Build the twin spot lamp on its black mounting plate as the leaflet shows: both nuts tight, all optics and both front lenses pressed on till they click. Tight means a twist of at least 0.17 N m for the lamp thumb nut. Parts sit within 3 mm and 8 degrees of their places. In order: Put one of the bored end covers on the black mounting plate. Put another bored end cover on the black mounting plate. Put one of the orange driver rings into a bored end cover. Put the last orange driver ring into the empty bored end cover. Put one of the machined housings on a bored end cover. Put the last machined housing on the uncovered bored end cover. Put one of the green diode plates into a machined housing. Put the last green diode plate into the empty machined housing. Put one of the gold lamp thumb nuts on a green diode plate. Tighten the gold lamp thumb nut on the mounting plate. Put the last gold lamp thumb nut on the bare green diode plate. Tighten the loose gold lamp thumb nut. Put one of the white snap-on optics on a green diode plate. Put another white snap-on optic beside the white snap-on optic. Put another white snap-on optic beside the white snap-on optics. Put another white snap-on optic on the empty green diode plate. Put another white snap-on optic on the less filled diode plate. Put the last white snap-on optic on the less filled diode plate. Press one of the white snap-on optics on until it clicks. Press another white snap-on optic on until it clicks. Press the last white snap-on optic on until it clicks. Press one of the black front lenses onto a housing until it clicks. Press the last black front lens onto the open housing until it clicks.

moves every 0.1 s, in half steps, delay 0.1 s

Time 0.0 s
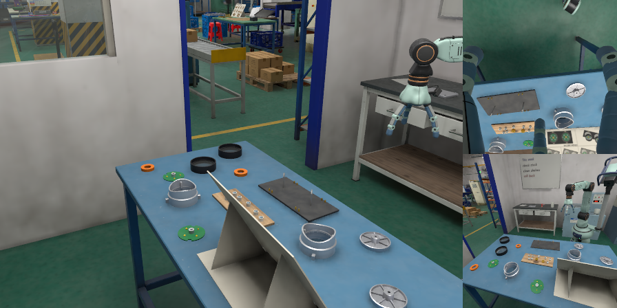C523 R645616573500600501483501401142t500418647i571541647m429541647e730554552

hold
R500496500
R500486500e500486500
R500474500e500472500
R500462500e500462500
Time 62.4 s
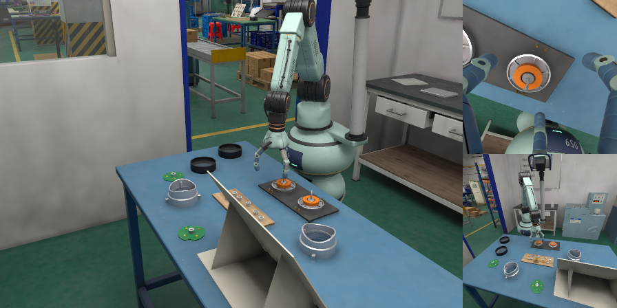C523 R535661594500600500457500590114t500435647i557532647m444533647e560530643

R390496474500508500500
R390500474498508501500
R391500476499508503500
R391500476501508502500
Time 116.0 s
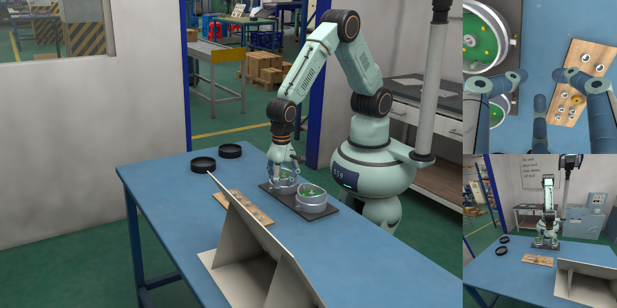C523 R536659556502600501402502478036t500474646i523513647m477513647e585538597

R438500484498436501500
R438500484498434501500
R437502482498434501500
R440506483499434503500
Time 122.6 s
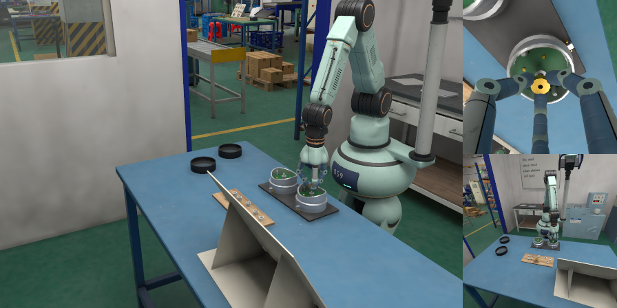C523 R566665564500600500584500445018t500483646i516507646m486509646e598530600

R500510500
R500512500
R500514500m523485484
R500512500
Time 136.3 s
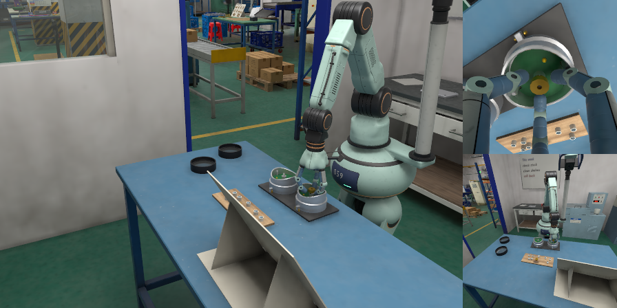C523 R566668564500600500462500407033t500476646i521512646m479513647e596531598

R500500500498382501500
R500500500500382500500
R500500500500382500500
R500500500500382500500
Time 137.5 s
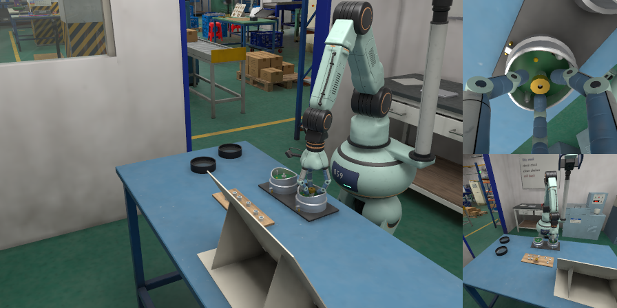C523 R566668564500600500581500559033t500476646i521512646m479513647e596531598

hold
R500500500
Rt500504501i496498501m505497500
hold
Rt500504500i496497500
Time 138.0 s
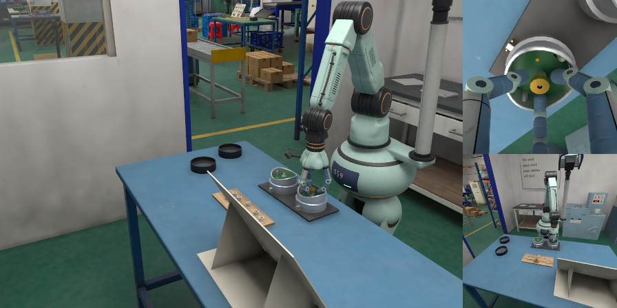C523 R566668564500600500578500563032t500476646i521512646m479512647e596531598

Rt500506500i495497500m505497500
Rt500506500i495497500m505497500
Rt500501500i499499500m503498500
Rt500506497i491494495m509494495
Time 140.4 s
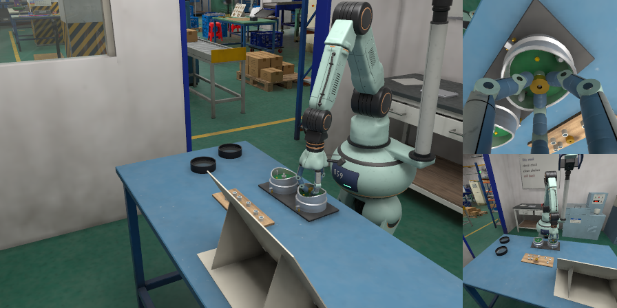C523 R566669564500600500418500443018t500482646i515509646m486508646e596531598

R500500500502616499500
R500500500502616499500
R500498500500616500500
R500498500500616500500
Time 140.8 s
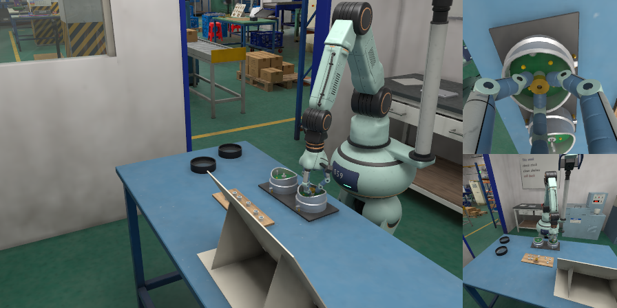C523 R566669564500600500403500526018t500482646i515509646m486508646e596531598

R500500500500616500500
R500500500501618502500
R500498500501616502500i478488486m521487486
R500498500500616500500
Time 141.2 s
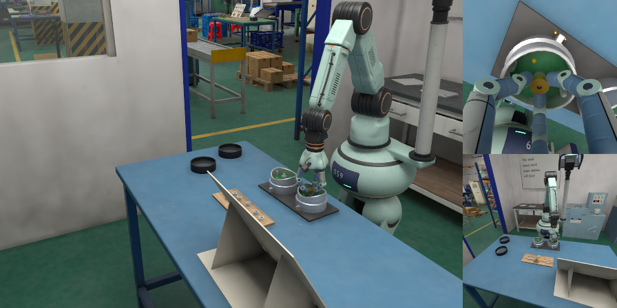C523 R566669564500600500458500591018t500482646i514509646m485508646e596531598

R500500500500614500500
R500498500502608499500
R500498500502568499500
hold
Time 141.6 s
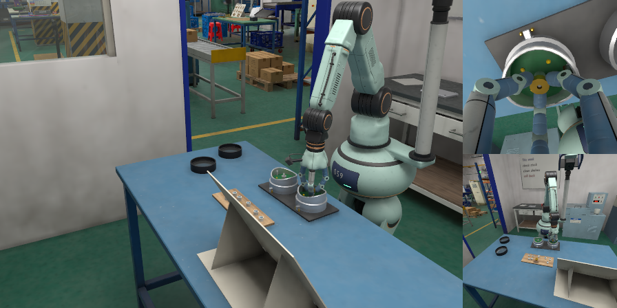C523 R566669564500600500539500592018t500482646i515508646m486508646e596531598

hold
hold
R500498500500498500500t500509496i488494494m511493494
R500498500500494500500t500501500i499500500m501500500
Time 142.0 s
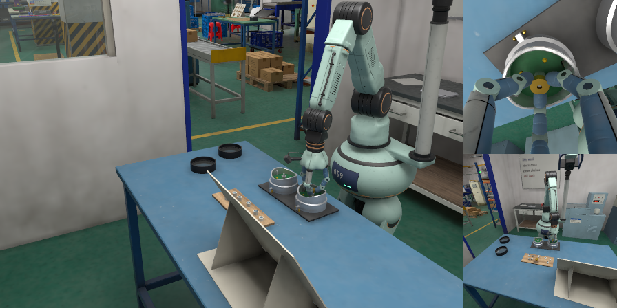C523 R566669564500600500549500587018t500482646i515508646m486508646e596531598

R500498500500484500500t500498500i502501500m498501500
R499500498500468500500t500496500i503502500m497502500
R499500498500436500500t500494499i506503499m495503499
R500500500498406501500i506503499m494503499
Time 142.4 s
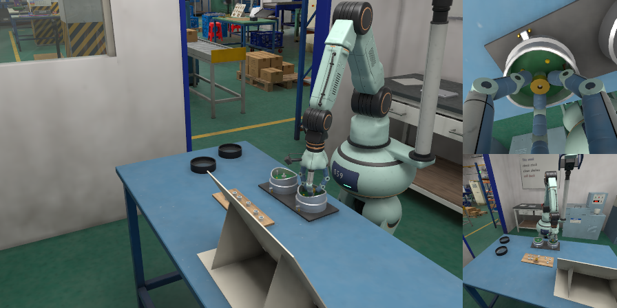C523 R566669564500600500532500595025t500479647i518511647m483510647e596531598

R500500500497392499500t500497500i504502500m496502500
R500500500500390500500i501501500
R498500501500390500500
R500500500500390500500
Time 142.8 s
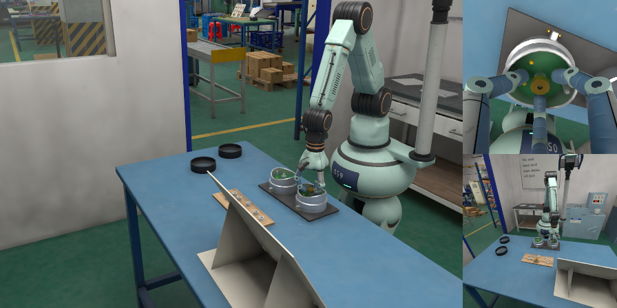C523 R566668564500600500454500589034t500475646i522513646m478513646e596531598

R500500500500392500500
R500500500500392500500
R500500500499390498500
R500500500499390498500
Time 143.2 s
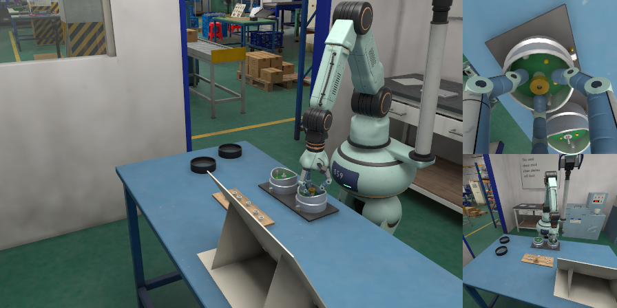C523 R566668564500600500404500527034t500475646i522513646m478513647e596531598

R500500500500390500500
R500500500500390500500
R500500500500390500500
R500500500500390500500
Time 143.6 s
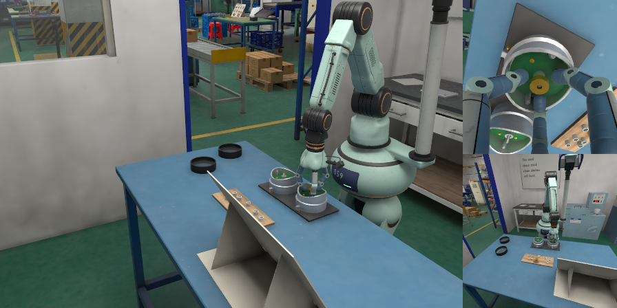C523 R566668564500600500415500447034t500475646i522513646m478513647e596531598

R500500500500392500500
R500500500499392498500
R500500500499390498500
R500500500498390501500
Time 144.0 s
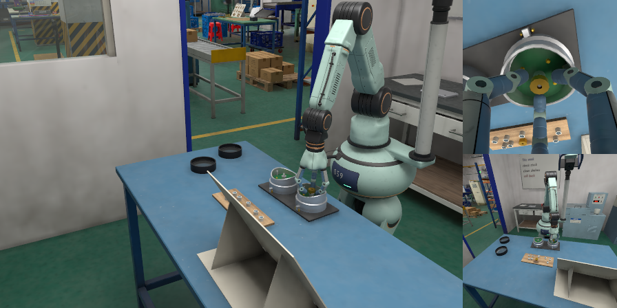C523 R566668564500600500480500402034t500475646i522513646m478513647e596531598

R500500500498390501500
R500500500500390500500
R500500500500390500500
R500500500500392500500
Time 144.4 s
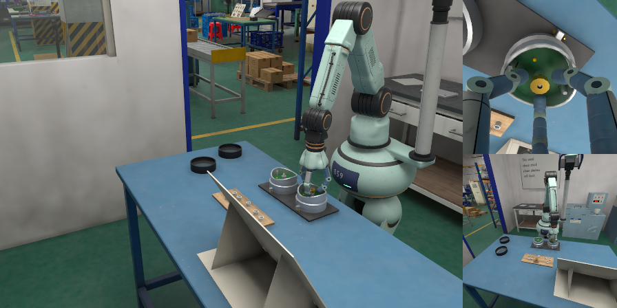C523 R566668564500600500559500420034t500475646i522513646m478513647e596531598

R500500500500390500500
R500500500500388500500
R500500500498390501500
R500500500498390501500
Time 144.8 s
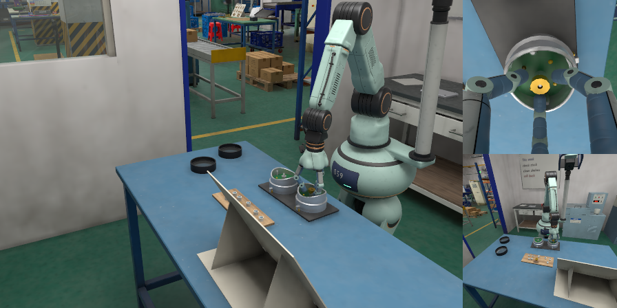C523 R566669564500600500599500489034t500475646i522513646m478513647e596531598

R500500500500390500500
R500500500500398500500
R500500500500436500500
hold
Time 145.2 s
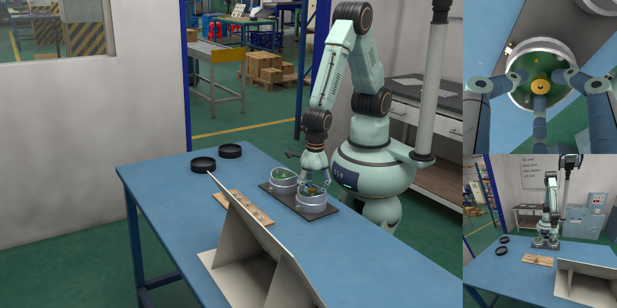C523 R566669564500600500580500560034t500475646i522513646m478513647e596531598

hold
hold
Rt500505500i496498500m504498500
hold
Rt500505500i496498500m504498500
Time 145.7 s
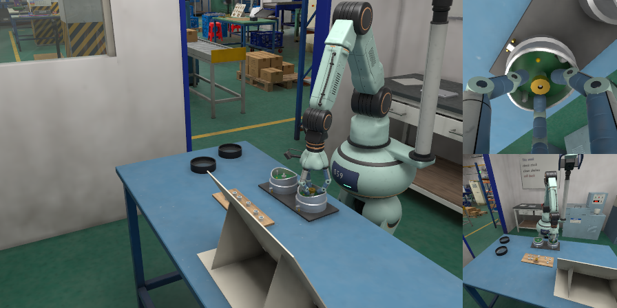C523 R566668564500600500577500563031t500477647i520512646m479512647e596531598

Rt500505500i496497500m504497500
Rt500505500i496497500m504497500
Rt500505500m504497500
Rt500503498i496498498m504498498
Rt500510495i488493493m513493493
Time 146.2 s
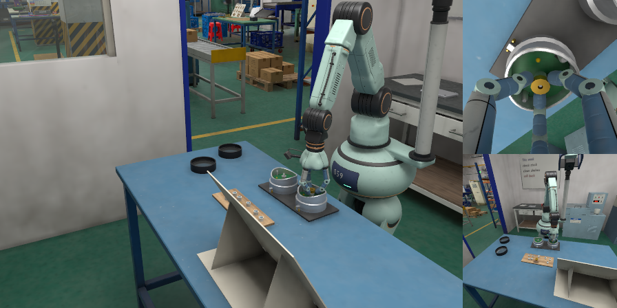C523 R566668564500600500578500563022t500482647i517510647m483509647e596531598

Rt500516491i480488487m520489487
Rt500518491i478487486m522487486
R500500500500514500500t500513494i485491491m516492491
R500498500500540500500t500512494i485491492m515493492
R500498500500570500500
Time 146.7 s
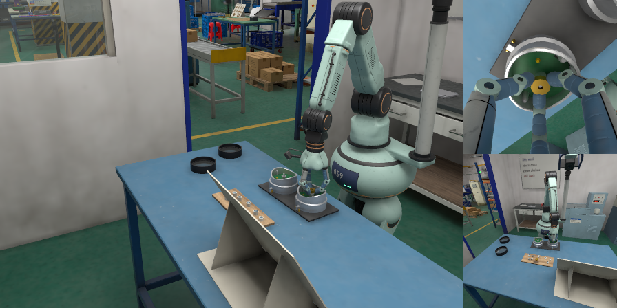C523 R566669564500600500580500560019t500483646i516509646m485508646e596531598

R500500500500596500500t500513494i483491491m515490491
R501500502500612500500t500514493i482491490m516489490
R501500502500616500500t500515492i479490488m518487489
R501500502502616499500t500517491i477489486m520486487
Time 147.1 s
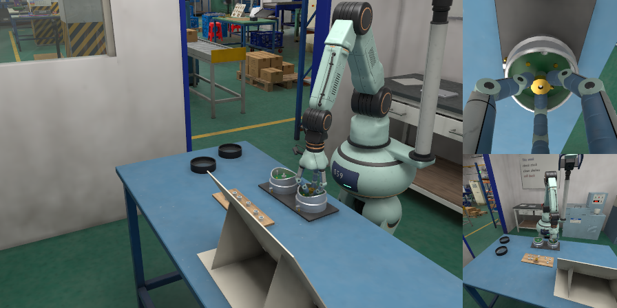C523 R566669564500600500600500498019t500483646i516508646m486510646e596531598

R501498502502616499500
R500498500500616500500
R500500500500616500500i478489487
R500498500500616500500
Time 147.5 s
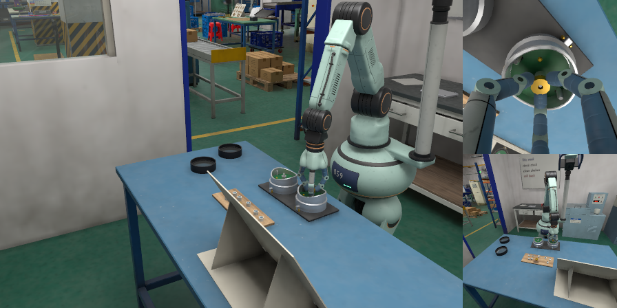C523 R566669564500600500562500422018t500483646i516508646m486509646e596531598

R500498500500616500500
R502500499500614500500
R502500499502616499500
R500498500502616499500
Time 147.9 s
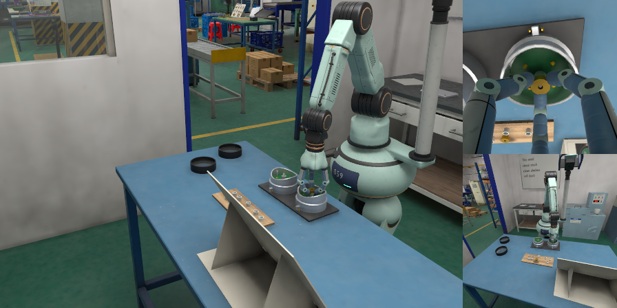C523 R566669564500600500481500402018t500483646i516508646m486509646e596531598

R500498500500616500500i477490487m519486487
R500500500500616500500
R500500500500616500500
R500498500500616500500
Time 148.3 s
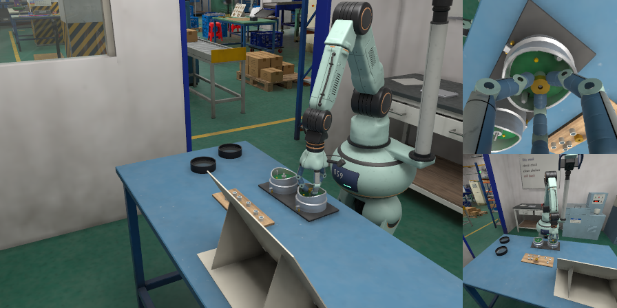C523 R566669564500600500413500451018t500483646i516509646m485509646e596531598

R500498500500616500500
R500500500500616500500
R500500500502616499500
R499498498502616499500
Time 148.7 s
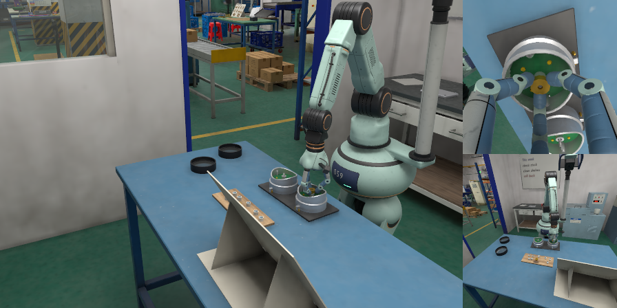C523 R566669564500600500407500536018t500483646i515509646m485509646e596531598

R500498500501616502500
R500500500501616502500
R500500500500616500500
R500498500500616500500
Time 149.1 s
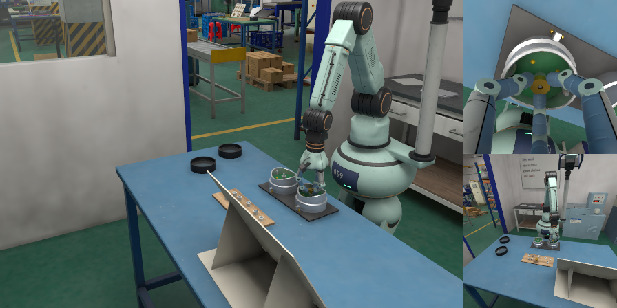C523 R566669564500600500467500595018t500483646i515509646m485508646e596531598

R500498500502616499500
R500500500502590499500
R500500500500544500500
R500498500
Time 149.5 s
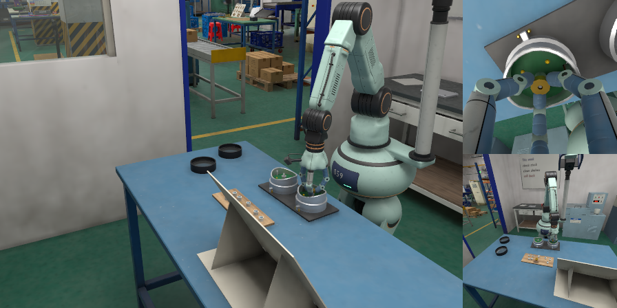C523 R566669564500600500545500589018t500483646i515509646m485508646e596532598

R500498500500502500500
hold
hold
R500498500500496500500t500509496i488494494m510493494
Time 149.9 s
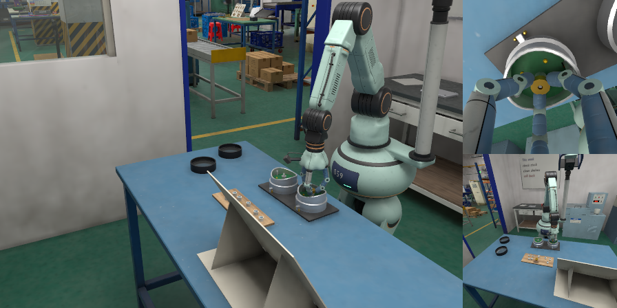C523 R566669564500600500550500587018t500483646i515509646m485508646e596532598

R500498500500492500500t500499500i499500500m501500500
R500500500500484500500t500498500i502501500m498501500
R500500500500468500500t500496500i503502500m497502500
R500500500500434500500t500495500i505502500m496502500
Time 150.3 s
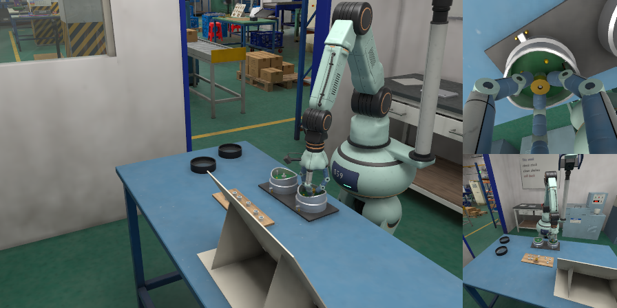C523 R566669564500600500544500590022t500481646i516510646m483509646e596531598

R501500502500400500500t500494500i505502500m496503500
R501500502500386500500t500496500i503501500
R500500500498384501500
R500500500497382499500
